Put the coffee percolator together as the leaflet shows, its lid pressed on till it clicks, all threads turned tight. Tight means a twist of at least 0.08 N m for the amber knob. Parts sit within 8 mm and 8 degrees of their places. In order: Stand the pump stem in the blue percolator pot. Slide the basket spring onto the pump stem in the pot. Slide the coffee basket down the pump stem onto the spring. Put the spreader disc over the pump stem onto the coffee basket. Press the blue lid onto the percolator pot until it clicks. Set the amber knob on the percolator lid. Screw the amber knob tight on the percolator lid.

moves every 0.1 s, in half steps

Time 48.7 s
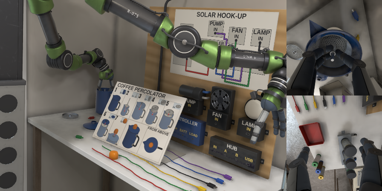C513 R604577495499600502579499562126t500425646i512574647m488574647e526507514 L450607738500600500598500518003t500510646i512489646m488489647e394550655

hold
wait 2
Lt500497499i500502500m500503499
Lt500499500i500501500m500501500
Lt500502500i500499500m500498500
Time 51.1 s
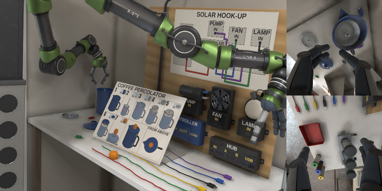C513 R604578496499600502579499562126t500425646i512574647m488574647e526507514 L438588724500600501597499524024t500521646i512480647m488480647e388555644

L380584399497488500500
L381608418498488501500
L383624437498488501500
L387634456498488501500
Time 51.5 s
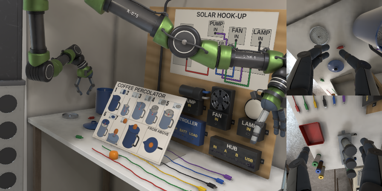C513 R604577495500600502579499562126t500425646i512574647m488574647e526507514 L420604711501600500595499531024t500521646i512480647m488480647e379561625

L392636470498490501500
L409620480498492501500
L427598488498494501500
L454562494501496502500
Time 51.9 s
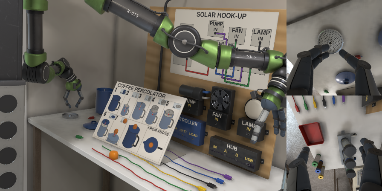C513 R604577496500600502579499562126t500425646i512574647m488574647e526507515 L406622708501600500594500535024t500521646i512480647m488480647e377561617

hold
hold
hold
L496504501
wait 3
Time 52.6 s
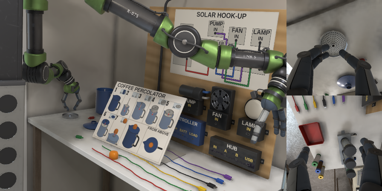C513 R604577496500600502579499562126t500425646i512574647m488574647e526507515 L405624707500600500594500535024t500521646i512480647m488480647e377561616

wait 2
L496518501
L496532501
L495546504
L495548504
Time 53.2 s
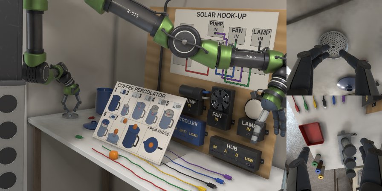C513 R604577495500600502579499562126t500425646i512574647m488574647e526507515 L405627707500600500594500535024t500521646i512480647m488480647e377561616

R502446499 L497544502
L496536501
L496524501
hold
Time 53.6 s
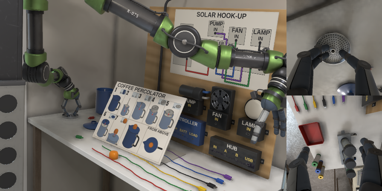C513 R604577496500600502579499562126t500425646i512574647m488574647e526507515 L405633707500600500594500535024t500521646i512480647m488480647e377561617

hold
Lt500495500i500505500m500505500
Lt500494500m500506500
Lt500494500i500506500m500506500
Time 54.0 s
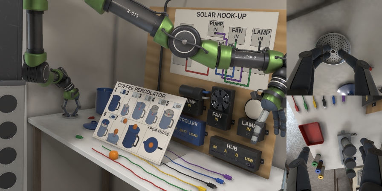C513 R604577495500600502579499562126t500425646i512574647m488574647e526507515 L405633707500600500594500535016t500517646i512483647m488484647e377561617

Lt500494500i500506500m500506500
Lt500494500i500506500m500506500
Lt500494500i500506500m500506500
Lt500494500i500506500m500502500
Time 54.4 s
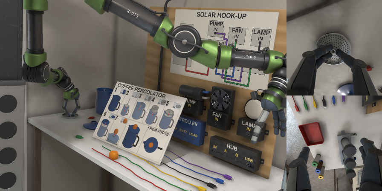C513 R604577495500600502579499562126t500425646i512574647m488574647e526507515 L405633707500600501594500535006t500512646i512489647m488488648e377561617

Lt500498499i500502499m500503499
Lt500495497i500503498m500505497
Lt500493496i500504497m500507497
Li500504498m500506498
Lt500494498
hold
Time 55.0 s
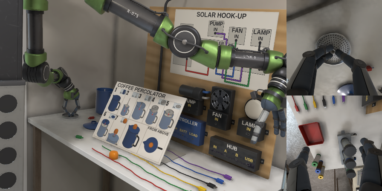C513 R604577496500600502579499562126t500425646i512574647m488574647e526507515 L405633707500600500594500535004t500511645i512490646m488490647e377561617

hold
L498482501
L501458502
L516432508t500495498m500504498
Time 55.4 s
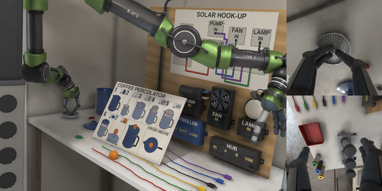C513 R604577496500600502579499562126t500425646i512574647m488574647e526507515 L405630708500600500594500535004t500511645i512490646m488490647e377561617

L532412514t500496499i500503499m500503499
L554392523
L572372532
L586360537
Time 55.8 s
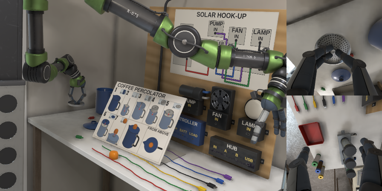C513 R604577495500600502579499562126t500425646i512574647m488574647e526507515 L414612711500600501594500535004t500511646i512490647m488489647e377561619

L594358538
L608368540
L622388545
L638430551
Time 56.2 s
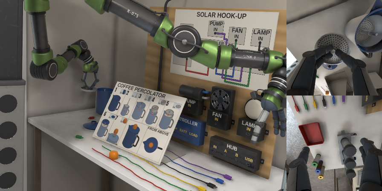C513 R604577496500600502579499562126t500425646i512574647m488574647e526507515 L432592718500600500594500535004t500511646i512490647m488489647e382560631

L646472555
L632502550
L605516540t500495498m500504498
L563516526i500504499m500505498
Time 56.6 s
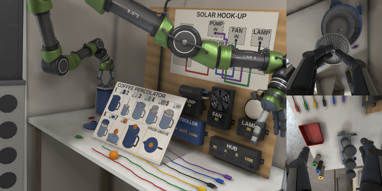C513 R604578496500600502579499562126t500425646i512574647m488574647e526507515 L452591725499600500594501535004t500511646i512490647m488489647e391555644

L529510513t500494498
Lt500495498
R502440496 Lt500496498i500503499m500504499
L496502501
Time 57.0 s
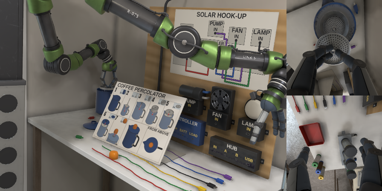C513 R603578496499600502579499562126t500425646i512574647m488574647e526507514 L455592726500600500594500535004t500511646i512490647m488489647e393554645

hold
hold
hold
hold
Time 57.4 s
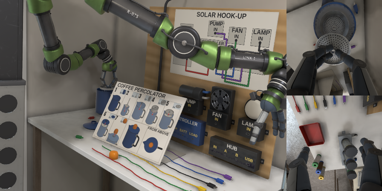C513 R603578495499600502579499562126t500425646i512574647m488574647e526508514 L455592726500600500594500535004t500511645i512490647m488489647e393554645

hold
hold
hold
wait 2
L487504519
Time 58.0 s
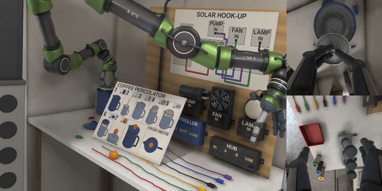C513 R603578496499600502579499562126t500425646i512574647m488574647e526508514 L455592726500600500594500535004t500511645i512490647m488489647e393554645

L481506538
L472508557
L470510564
L471514555
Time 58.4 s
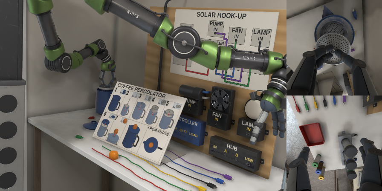C513 R603578496499600502579499562126t500425646i512574647m488574647e526508515 L452593733500600500594500535004t500511645i512490647m488489647e394552650

L478518541
L485514523
hold
hold
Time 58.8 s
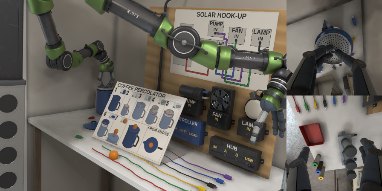C513 R603578496499600502579499562126t500425646i512574647m488574647e526508514 L450595738500600500594500535004t500511645i512490647m488489647e394550653

L496502501
hold
hold
hold
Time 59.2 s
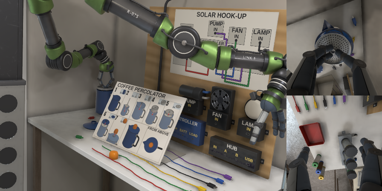C513 R603578495499600502579499562126t500425646i512574647m488574647e526508514 L450595738500600500594500535004t500511645i512490647m488489647e394550653

L495506504
L495510504
L497514502
L496514501
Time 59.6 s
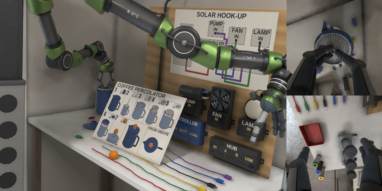C513 R603578496499600502579499562126t500425646i512574647m488574647e526508515 L450596739500600500594500535004t500511645i512490647m488489647e394550654

L497514500
L497514500
L496516501
L496516501
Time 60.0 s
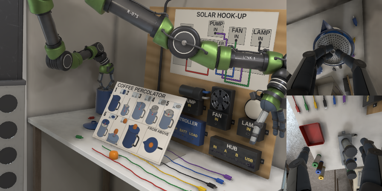C513 R603578496499600502579499562126t500425646i512574647m488574647e526508514 L450598738500600500594500535004t500511645i512490647m488489647e394550653

L496516501
L496516501
L496518501
L496518501
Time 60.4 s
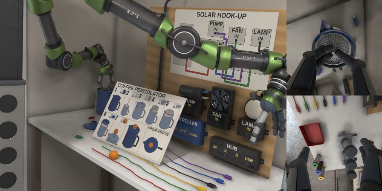C513 R603578496499600502579499562126t500425646i512574647m488574647e526508514 L450600738500600500594500535004t500511645i512490647m488489647e394551653

hold
hold
hold
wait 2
Lt500498499i500502499m500502499
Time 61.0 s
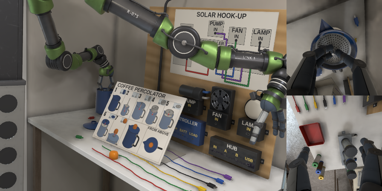C513 R603578495499600502579499562126t500425646i512574647m488574647e526508514 L450601738500600500594500535004t500511645i512490647m488489647e394551653

Lt500501500i500501500m500501500
Lt500501500i500498500m500498500
Lt500502500i500497500m500497500
R506438498 Lt500503500i500495500m500495500
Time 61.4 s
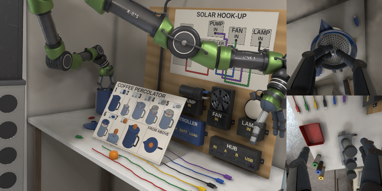C513 R603578496499600502579499562126t500425646i512574647m488574647e526508514 L450601738500600500594500535008t500513646i512488647m488488647e394551653

Lt500507500i500493500m500492500
Lt500508500
Lt500507500i500497500m500494500
hold
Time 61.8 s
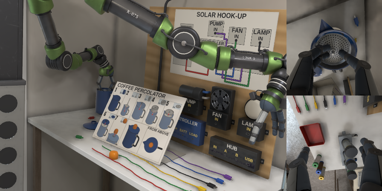C513 R603578496499600502579500562126t500425646i512574647m488574647e526508515 L450601738500600500594500535022t500521645i512482647m488481647e394551653

Lt500499500m500499500
Lt500498500m500501500
Lt500497499i500502499m500503499
Lt500495498i500504498m500506498
Lt500499500i500499500m500501500
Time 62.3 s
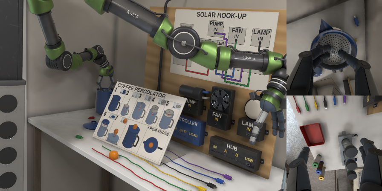C513 R603578496499600502579500562126t500425646i512574647m488574647e526508514 L450601738500600500594500535016t500517644i512484646m488484646e394551653

Lt500501501i500499501
Li500498501
hold
L496492501
L496474501
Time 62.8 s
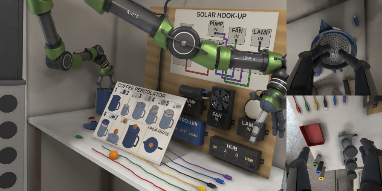C513 R603578496499600502579500562126t500425646i512574647m488574647e526508514 L450601738500600500594500535019t500519646i512482647m488482647e394551653

L496456501
L496446501
L496454501
L496470501
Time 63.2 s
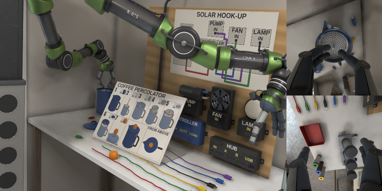C513 R603578496499600502579500562126t500425646i512574647m488574647e526508514 L450593738500600500594500535019t500519646i512482647m488482647e394550654

hold
hold
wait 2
Li500499500
Lt500508502i500492502m500492502
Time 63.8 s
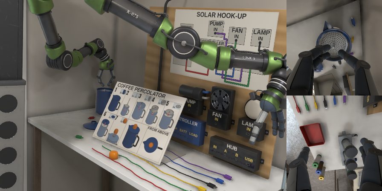C513 R603578496499600502579500562126t500425646i512574647m488574647e526508514 L449592738500600500594500535019t500519646i512482647m488482647e394550654

Lt500526505i500479504m500475505
Lt500540504i500459503m500463504
Lt500542500i500461501m500461500
Lt500531496i500468498m500467496
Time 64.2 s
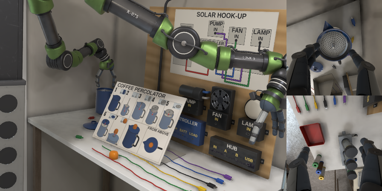C513 R603578496499600502579500562126t500425646i512574647m488574647e526508514 L450592738500600500594500535090t500556651i512447651m488449652e394550654

Lt500517495i500479495m500478495
Lt500510496m500487496
Lt500505498
L497502500t500498499i500501499m500502499
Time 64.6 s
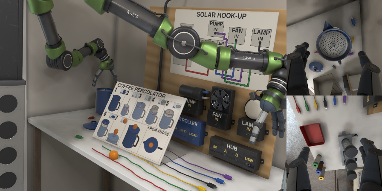C513 R603578496499600502579500562126t500425646i512574647m488574647e526508514 L450592738500600500594500535126t500574646i512427647m488427647e394550654

L496498491t500488500i500511500m500512500
L495494479i500512500m500512500
L495492472499502498500t500489500i500511500m500511500
L495492466t500489499i500510499m500511499
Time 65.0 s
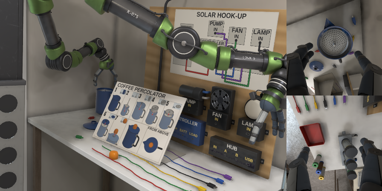C513 R603578496499600502579500562126t500425646i512574647m488574647e526508514 L449591736500600500594500535105t500562646i512439647m488439647e393551652

L494494460t500489500i500510500m500511500
L493496453500504500500t500489500i500511500m500511500
L492500444t500488497i500512498m500512496
L493502439498504501500t500489494i500511495m500512493
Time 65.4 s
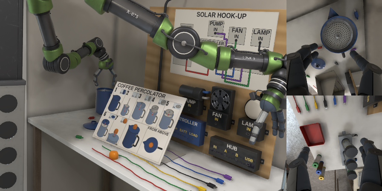C513 R603578496499600502579500562126t500425646i512574647m488574647e526508514 L449590729500600501594499534078t500548645i512452647m488453646e392554647

L490506435498504501500t500487488i500512489m500513488
L492510434498506501500t500488486i500513485m500512487
L490516435500506500500t500489490i500511489m500511491
L490524435499508498500t500490494i500510494m500510495
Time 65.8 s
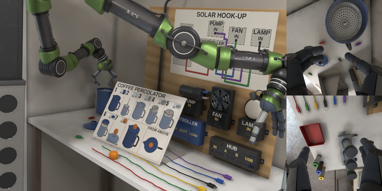C513 R603578496499600502579500562126t500425646i512574647m488574647e526508515 L449590718500600500595500531046t500532631i512469632m488470632e389557639

L488530435499508498500t500500499i500499500m500499499
L489532434499510498500t500495498i500504499m500503499
L489534437500510500500t500499500i500501500m500501500
L490536438500510500500t500496498i500504498m500504499
